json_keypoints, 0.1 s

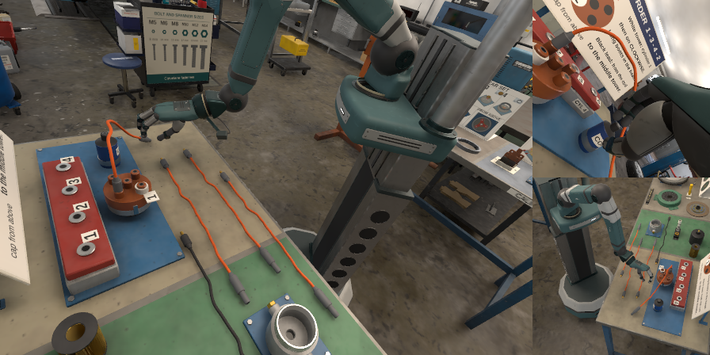R 633 195 966, 54 -2 -84, 73 50 46, 28, tips 15 25 124, 21 69 125, 4 69 125. Base. Camera 356 800 1403, -6 -77 -63, -97 -10 21
{"arm": {"points": [567.4, 196.5, 1067.1, 615.0, 182.6, 955.2, 650.4, 206.9, 977.7], "thumb": [15.2, 25.3, 124.2], "index": [21.2, 68.5, 125.2], "middle": [4.0, 68.9, 125.3]}, "base": [0.0, 0.0, 0.000]}

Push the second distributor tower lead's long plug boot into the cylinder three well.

{"arm": {"points": [604.0, 145.6, 1065.9, 639.2, 142.7, 948.6, 680.1, 156.8, 970.6], "thumb": [14.6, 25.4, 124.4], "index": [21.4, 68.1, 125.2]}}
